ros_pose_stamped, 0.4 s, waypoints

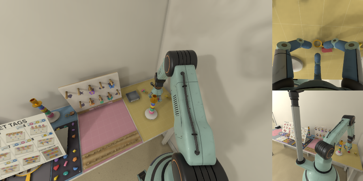R 497 -232 823, -1 0 -100, -46 -89 0, 34, tips 0 -25 132, 22 12 133, -22 12 132. Base. Head -25 47. Camera 42 176 1562, 62 -29 -73, -42 -91 0
pose: {position: {x: 0.4973, y: -0.2319, z: 0.8234}, orientation: {x: 0.972, y: -0.236, z: -0.004, w: 0.001}}
gripper: {position: 0.0340}
thumb: {thumb_x: 0.0000, thumb_y: -0.0251, thumb_z: 0.1322}
index: {index_x: 0.0218, index_y: 0.0123, index_z: 0.1328}
middle: {middle_x: -0.0216, middle_y: 0.0123, middle_z: 0.1323}
base: {forward: 0.0000, left: 0.0000, turn_left: 0.000}
head: {pan: -0.436, tilt: 0.821}

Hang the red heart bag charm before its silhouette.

pose: {position: {x: 0.4987, y: -0.2319, z: 0.8029}, orientation: {x: 0.972, y: -0.235, z: -0.003, w: 0.001}}
gripper: {position: 0.0342}
thumb: {thumb_x: 0.0000, thumb_y: -0.0258, thumb_z: 0.1321}
index: {index_x: 0.0216, index_y: 0.0121, index_z: 0.1324}
middle: {middle_x: -0.0214, middle_y: 0.0121, middle_z: 0.1324}
base: {forward: 0.0000, left: 0.0002, turn_left: 0.000}
